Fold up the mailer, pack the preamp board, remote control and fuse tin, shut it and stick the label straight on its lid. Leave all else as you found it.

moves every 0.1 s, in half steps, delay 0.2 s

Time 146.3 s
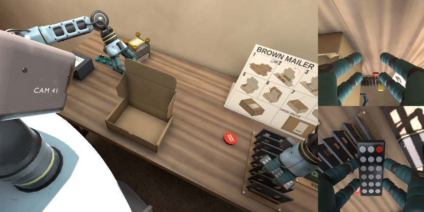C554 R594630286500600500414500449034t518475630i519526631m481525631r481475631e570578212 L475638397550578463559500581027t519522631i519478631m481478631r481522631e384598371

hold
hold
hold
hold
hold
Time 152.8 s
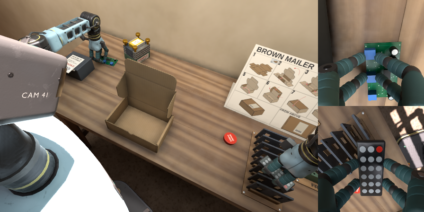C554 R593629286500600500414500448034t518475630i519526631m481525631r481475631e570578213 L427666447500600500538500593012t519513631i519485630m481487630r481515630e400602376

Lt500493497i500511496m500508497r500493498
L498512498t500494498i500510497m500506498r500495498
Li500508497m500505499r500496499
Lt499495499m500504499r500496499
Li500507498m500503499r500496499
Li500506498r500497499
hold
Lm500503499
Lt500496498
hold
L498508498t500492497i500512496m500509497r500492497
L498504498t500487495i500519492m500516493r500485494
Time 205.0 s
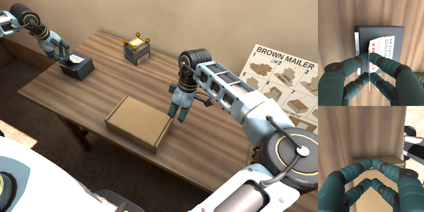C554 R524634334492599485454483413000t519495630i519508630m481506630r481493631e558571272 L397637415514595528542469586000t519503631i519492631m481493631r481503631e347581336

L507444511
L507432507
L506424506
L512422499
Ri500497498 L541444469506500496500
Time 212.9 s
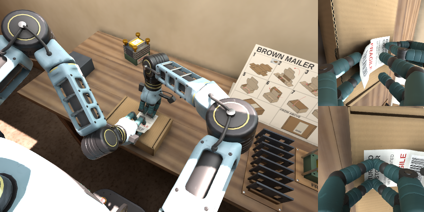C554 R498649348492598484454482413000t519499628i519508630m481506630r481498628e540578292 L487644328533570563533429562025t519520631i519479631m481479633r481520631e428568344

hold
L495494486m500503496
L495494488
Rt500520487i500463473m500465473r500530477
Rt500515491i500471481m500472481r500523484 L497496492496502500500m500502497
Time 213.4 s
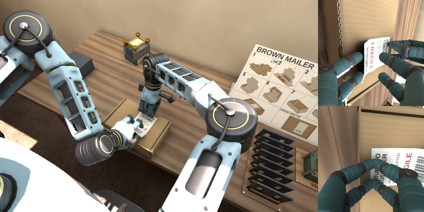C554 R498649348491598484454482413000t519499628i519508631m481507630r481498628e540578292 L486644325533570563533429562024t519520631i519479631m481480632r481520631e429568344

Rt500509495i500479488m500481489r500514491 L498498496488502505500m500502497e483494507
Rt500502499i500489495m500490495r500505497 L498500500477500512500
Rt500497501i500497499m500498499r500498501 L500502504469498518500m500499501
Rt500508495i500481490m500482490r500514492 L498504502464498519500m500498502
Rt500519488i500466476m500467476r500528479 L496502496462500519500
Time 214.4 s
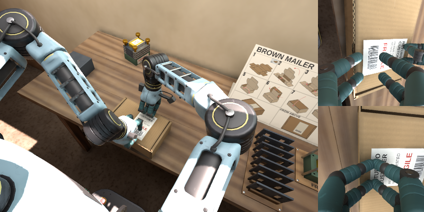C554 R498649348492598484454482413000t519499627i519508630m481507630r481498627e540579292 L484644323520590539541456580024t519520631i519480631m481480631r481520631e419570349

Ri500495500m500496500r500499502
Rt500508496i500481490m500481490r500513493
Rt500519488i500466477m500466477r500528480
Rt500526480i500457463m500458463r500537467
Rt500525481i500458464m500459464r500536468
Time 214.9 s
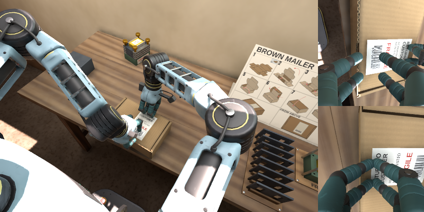C554 R498649348492598484454482413000t519499629i519509631m481507631r481497629e540578292 L484644322519591536542460581024t519520631i519480631m481480631r481520631e419570349

Rt500523484i500460468m500461468r500534472
Rt500521486i500462471m500463471r500531475 L502502504
Ri500461470m500462470r500532474
Rt500522485i500460469m500461469r500533473
Rt500523484i500460467m500460467r500534471
Rt500523483i500459466m500460466r500534470 L500502500
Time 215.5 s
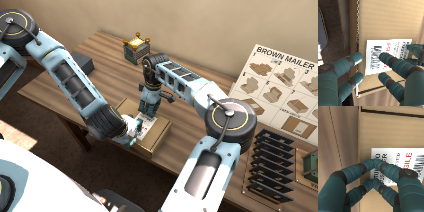C554 R498649348492598484454482413000t519500628i519508631m481507631r481498628e540579292 L484644322519591536542459581024t519520631i519480631m481480631r481520631e419570350

Rt500518487i500465474m500466474r500529477
Rt500513492i500472482m500473482r500521485
R502512500t500509494i500476485m500477485r500517488 L496492504
R502500500t500497498i500490493m500491493r500503495 L487474511
R495486490500504498500t500484502i500508500m500509500r500486502 L470456528500502500500
R484470471502510500500t500479503i500515502m500515502r500480503 L450442552500506500500
R470460449513510493500t500483503i500515502m500515502 L430440569498508502500
R459464433529508482500t500492501i500509501m500509501r500490501 L419444582496508502500e355488513
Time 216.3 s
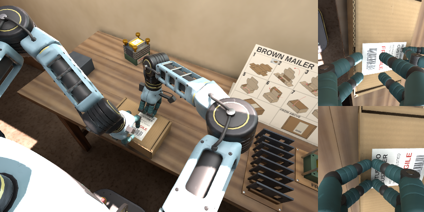C554 R498648347492598484452482414011t519486629i519513630m481513630r481488629e541577291 L480639326519592535543460581024t519520631i519480631m481480631r481520631e411568351

R456478426536504479500t500499500i500503500 L413458587489508507500
R456496426i500499500m500500501r500500501 L410474593481504513500
R467516441513500493500t500501500i500499500m500499500e503478488 L408486597474502518500
R479534462t500501500e498498502 L408496599468500522500
R489542481i500499500r500501500e495506508 L412500591468500522500
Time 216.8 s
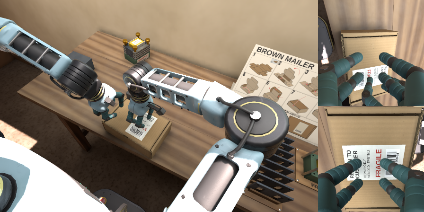C554 R490644334501600503449503414026t519479630i519521631m481521632r481479631e545568285 L463630344516595526549469582024t519520631i519480631m481480631r481520631e382569352

R497540492t500501501m500499500r500501500e497516510 L424500578472500518500
R498530494 L443500556479500514500
Rt500501500i500499500m500499500r500501500 L467500532
R500510496i500498499m500498499r500503499
R502494498t500508498i500490497m500490497r500512497
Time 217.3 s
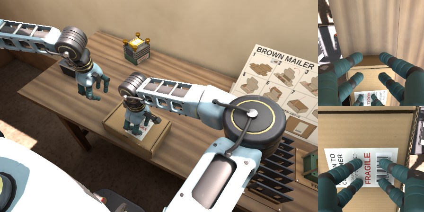C554 R489649332502600503449504414024t519479631i519520631m481520631r481479631e545568286 L448630358506600508551490585024t519520631i519480631m481480631r481520631e369573349

R513468491t500514496i500481493m500481493r500521493
R532434478t500519493i500474488m500474488r500527488
R555404462t500495502i500508503m500507503r500493502
R579392446i500515506
R589400443
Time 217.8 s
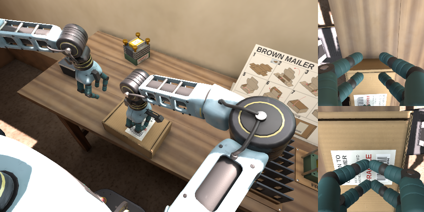C554 R493641330502600503449503414000t519491628i519504626m481506626r481493627e548565281 L448631359505600507551491585024t519520631i519480631m481480631r481520631e369573349

R585418447
R563442459
R538468475
hold
hold
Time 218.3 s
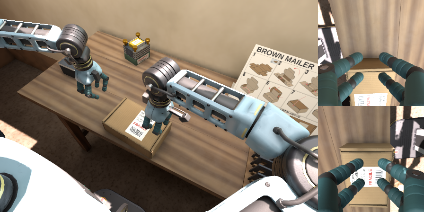C554 R508626321501600503449503414021t519481631i519519631m481518631r481481631e559562263 L448631359505600507551491585024t519520631i519480631m481480631r481520631e369573349

R500498498
hold
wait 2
L498498496
L498498494
hold
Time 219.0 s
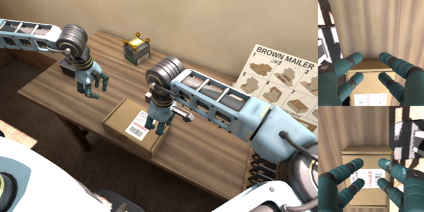C554 R508625321502600502449503414022t519481631i519519631m481518631r481481631e559562263 L448631359505600507551491585024t519520631i519480631m481480631r481520631e369573349

hold
hold
L500498498
hold
hold
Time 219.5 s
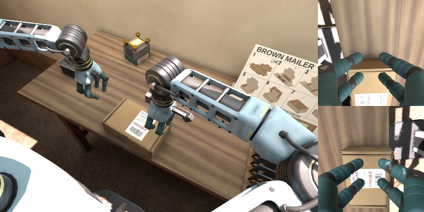C554 R508625321502600502449503414022t519481631i519519631m481518631r481481631e559562263 L448630358505600507551491585024t519520631i519480631m481480631r481520631e369573349

hold
hold
hold
hold
hold
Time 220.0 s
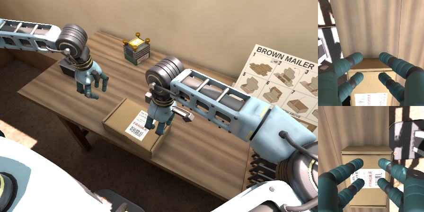C554 R508625321502600502449503414022t519481631i519519631m481518631r481481631e559562263 L448630358505600507551491585024t519520631i519480631m481480631r481520631e369573349

done
